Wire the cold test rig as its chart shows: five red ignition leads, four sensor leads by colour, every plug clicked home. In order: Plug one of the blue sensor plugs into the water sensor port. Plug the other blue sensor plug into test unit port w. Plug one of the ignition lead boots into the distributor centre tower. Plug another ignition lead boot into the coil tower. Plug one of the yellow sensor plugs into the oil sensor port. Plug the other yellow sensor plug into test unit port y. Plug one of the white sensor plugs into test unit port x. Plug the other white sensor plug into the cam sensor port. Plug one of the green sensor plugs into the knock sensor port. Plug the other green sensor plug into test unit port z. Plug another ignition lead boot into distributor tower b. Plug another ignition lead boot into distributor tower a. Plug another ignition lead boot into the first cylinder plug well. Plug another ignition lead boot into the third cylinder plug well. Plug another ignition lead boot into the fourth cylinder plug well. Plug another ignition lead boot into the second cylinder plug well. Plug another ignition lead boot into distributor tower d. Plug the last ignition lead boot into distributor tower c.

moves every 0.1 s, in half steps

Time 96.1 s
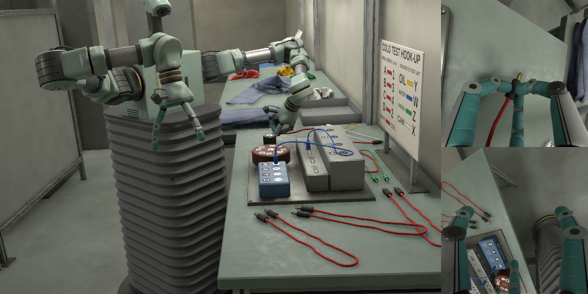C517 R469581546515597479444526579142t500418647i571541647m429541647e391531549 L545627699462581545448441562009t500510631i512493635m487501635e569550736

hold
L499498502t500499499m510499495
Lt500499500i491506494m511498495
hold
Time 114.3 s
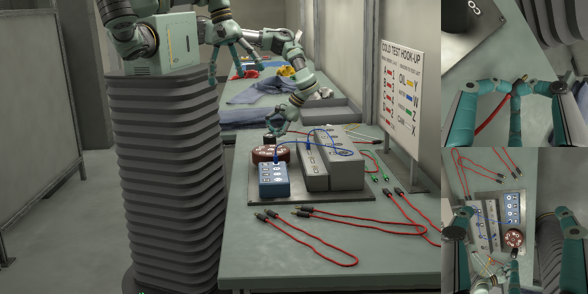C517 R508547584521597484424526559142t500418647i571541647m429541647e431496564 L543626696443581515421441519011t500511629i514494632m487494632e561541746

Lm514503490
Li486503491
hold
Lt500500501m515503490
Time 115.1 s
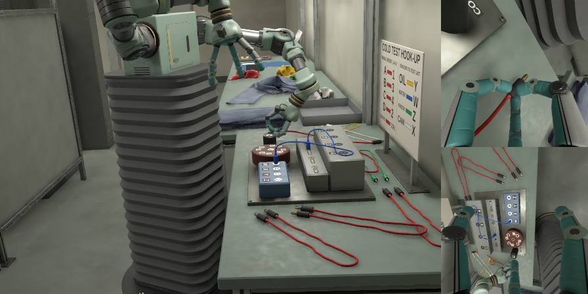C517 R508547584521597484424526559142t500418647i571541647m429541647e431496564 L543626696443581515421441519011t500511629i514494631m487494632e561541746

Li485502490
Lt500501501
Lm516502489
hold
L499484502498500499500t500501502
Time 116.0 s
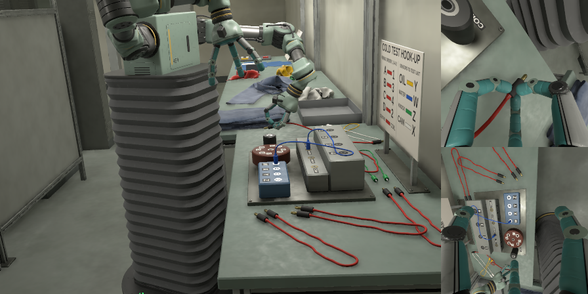C517 R508547584521597484424526559142t500418647i571541647m429541647e431496564 L543616693450586511418449525011t500512630i514494631m487494632e562535749

L483396433468512457500t500502502
L479412419468512454500m516502489
L478428408466514453500
L478444403468514452500
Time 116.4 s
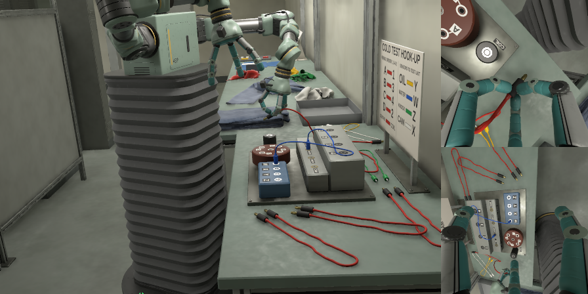C517 R508547584521597484424526559142t500418647i571541647m429541647e431496564 L541602680474596498410477538012t500512630i514494631m487494632e562523748

L479456398467514449500i485502490
L476466396469514447500m516501489
L474476394470514446500
L474486394470516446500
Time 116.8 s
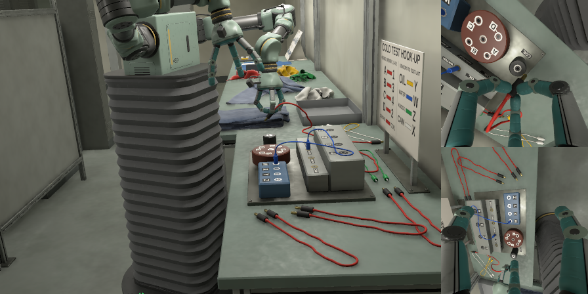C517 R508547584521597484424526559142t500418647i571541647m429541647e432496564 L538597662502598482412510546012t500513630i514494631m487494632e562517737

L476496396471516444500i485502490
L477506397473516443500
L478514400474514441500t500501502
L479528404474512441500
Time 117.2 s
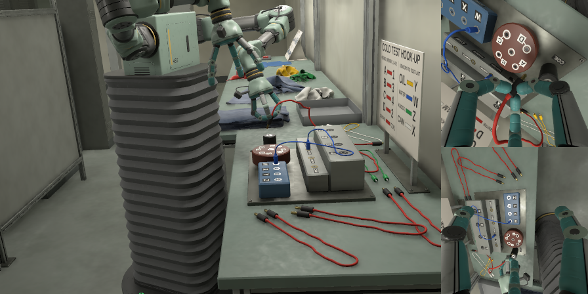C517 R508547584521597484424526559142t500418647i571541647m429541647e432496564 L536599645530590468424543549012t500513631i513494631m486494632e558517718

L480542412475512440500
L483550430479512448500
L486554454485508459500e464594441
L491542477491506474500
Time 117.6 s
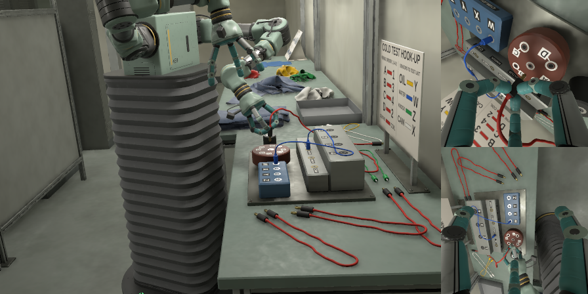C517 R508547584521597485424526559142t500418647i571541647m429541647e432496564 L534606633550575456442567547013t500513631i513493631m486494632e550528702

hold
hold
L500500503497500497500
L500498503498500499500
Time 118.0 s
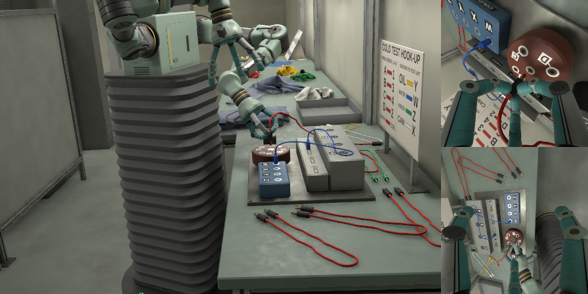C517 R508547584521597484424526559142t500418647i571541647m429541647e432495564 L534608632553572455445570547013t500513631i513493631m486494632e549534701

hold
hold
hold
hold
L499498504
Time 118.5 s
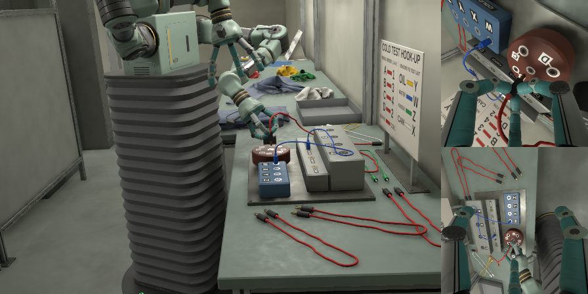C517 R508547584521597485424526559142t500418647i571541647m429541647e432496564 L534608632553572455446570546013t500513631i513493631m486494632e549535701

Lt500493495i487506492m514506491
L499498504
hold
hold
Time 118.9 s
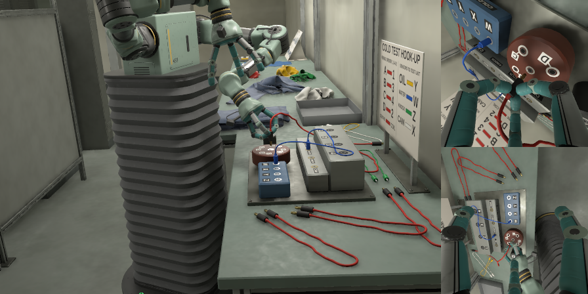C517 R508547584521597485424526559142t500418647i571541647m429541647e432496564 L534609632553572455446570546012t500512630i513493632m486494633e549535701

Lt500495498
Lt500496499
hold
hold
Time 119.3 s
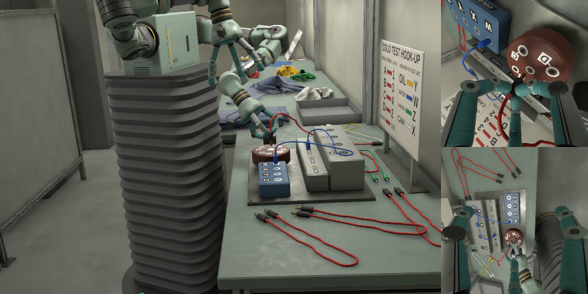C517 R508547584521597485424526559142t500418647i571541647m429541647e432496564 L534609632553572455446570546010t500510629i513493632m486494633e549535701

hold
L493504505505500504500t500496499i487507491m515506490
L488510505506500508500
L490512505508500509500
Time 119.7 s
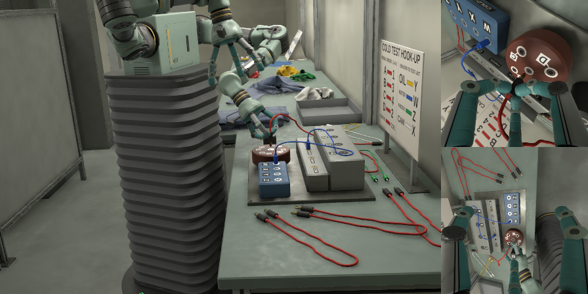C517 R508547584521597485424526559142t500418647i571541647m429541647e432496564 L534609632552572455445569547010t500510629i513494633m486495633e549535701

L497512503
L506510502
L507508504
L507508504
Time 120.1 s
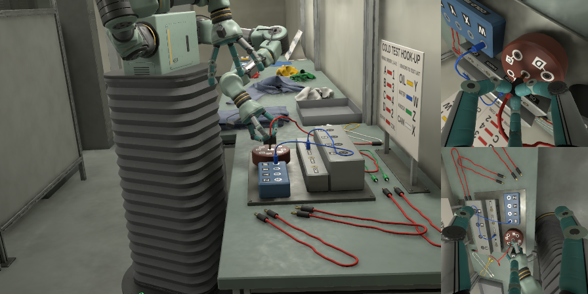C517 R508547584521597485424526559142t500418647i571541647m429541647e432496564 L533612632550576457443566549010t500510629i513494633m487495634e549536701

L502506504
L499508502
L497508503
L497506503508500506500
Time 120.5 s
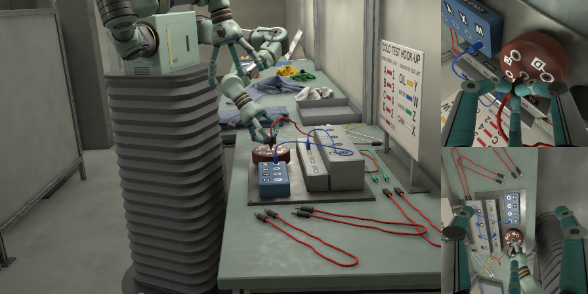C517 R508547584521597484424526559142t500418647i571541647m429541647e432495564 L534613633550575457443566549010t500510629i513494633m487494634e549537702

L496506505514500514500
L496502505519500521500
L495502503521500525500
L495500503522500527500t500495497i485507490m516507489
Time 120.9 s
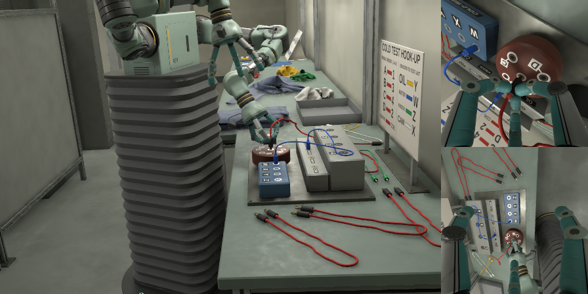C517 R508547584521597485424526559142t500418647i571541647m429541647e432496564 L534614633543583464437556554010t500510630i513494633m487495634e550534702

L495500503522500527500
L495498503522500527500t500495497
L495498503521500525500
L495498503521500525500
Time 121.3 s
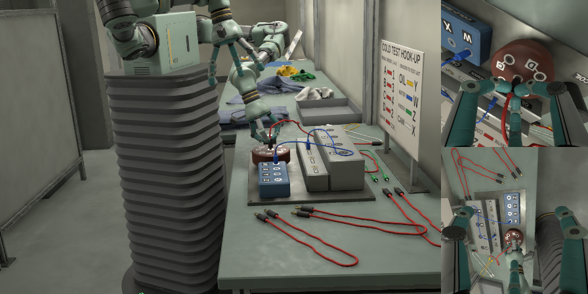C517 R508547584521597484424526559142t500418647i571541647m429541647e432495564 L533614633530592474430540560009t500509630i513494633m486494634e550531702

L493498505522500524500i486507490m516507489
L493500505516500519500t500496498i486506491m515506490
Lt500497498i487506491
Lt500497498i487506492m514506491
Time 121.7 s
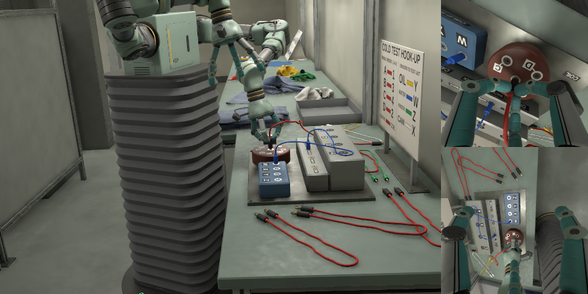C517 R508547584521597485424526559142t500418647i571541647m429541647e432495564 L533614633521596483427527563009t500508630i514494633m486494634e550529701

Lt500498499i488505493m513506492
hold
Lt500499499i489505493m512505493
Li490504494m511505493
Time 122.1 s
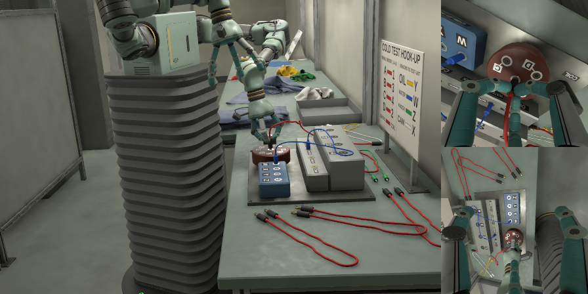C517 R508547584521597484424526559142t500418647i571541647m429541647e432495564 L533614633520596483427526563009t500508630i514494634m486494634e550529701

L496502505505500504500t500501500i491504495m510504494
L496502505508500509500t500504501i496501497m505501496
L499502502513500516500t500509502i501498498m500498498
L504502498516500519500t500509502i503497499m498497498
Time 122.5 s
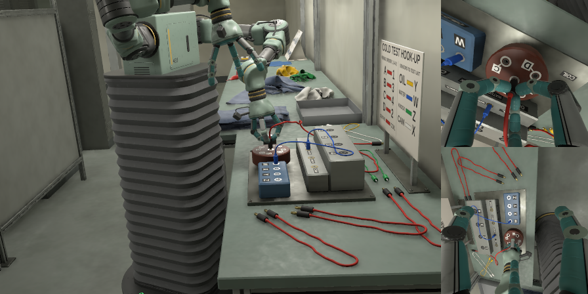C517 R508547584521597485424526559142t500418647i571541647m429541647e432495564 L532615633517598486426522563013t500512631i514493633m486493634e550530701

L508500494516500519500m498497499
L512498492514500517500m498498499
L512498492511500512500
L508498496506500508500
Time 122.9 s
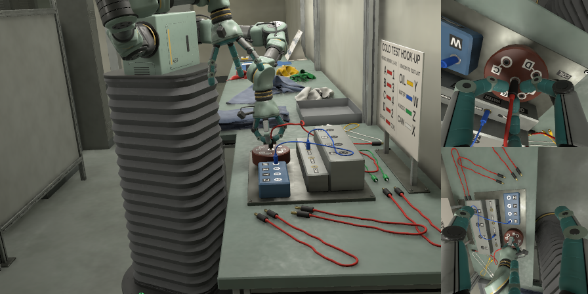C517 R508547584521597485424526559142t500418647i571541647m429541647e432496564 L534615632507600494424509565022t500518632i516491633m483490632e548531699

hold
Lm500500501
Lt500495500i495503500m503502501
L499496504
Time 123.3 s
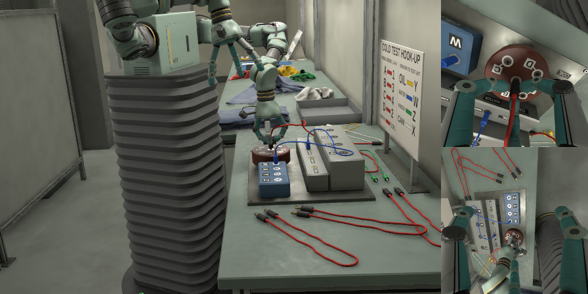C517 R508547584521597485424526559142t500418647i571541647m429541647e432495564 L534615632505600496424507565022t500518632i516491633m483490632e548531698

Lm504503500
Lt500496500i495503500m505503500
Lt500501500i499500499m501500499
Lt500493495i489506492m510506492
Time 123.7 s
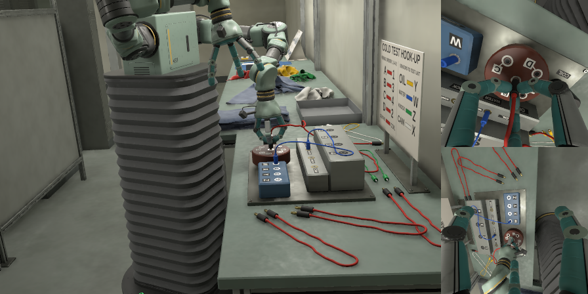C517 R508547584521597484424526559142t500418647i571541647m429541647e432495564 L534615632505600496424507565012t500514633i512493634m487493634e548531698

Lt500485489i480511482m520511483
Lt500480485i475514475m525514476
L497496503t500481486i476514476
L496496505m524514477
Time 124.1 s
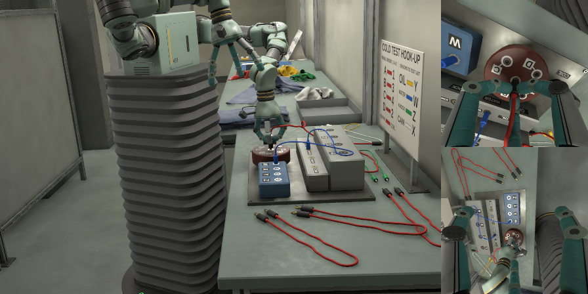C517 R508547584521597485424526559142t500418647i571541647m429541647e432495564 L534615632505600496424507565010t500513632i511494632m488493632e548531699

L496500505
L496504505
L496510505
L498516506
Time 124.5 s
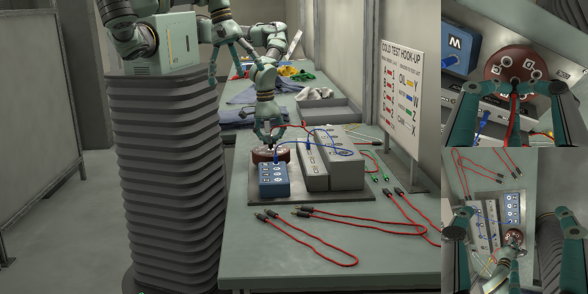C517 R508547584521597484424526559142t500418647i571541647m429541647e432495564 L534615632505600496424507565010t500512632i511493632m488493632e548531699

L498520506
L499524504
L499524504
L498520506
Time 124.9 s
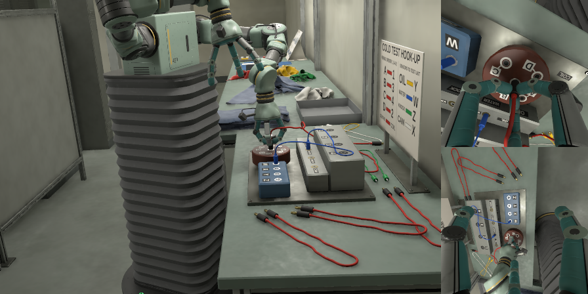C517 R508547584521597484424526559142t500418647i571541647m429541647e432496564 L534617632505600495424507565010t500512632i511493632m488493632e548533699

hold
hold
L498516506
L498510506
L498504506
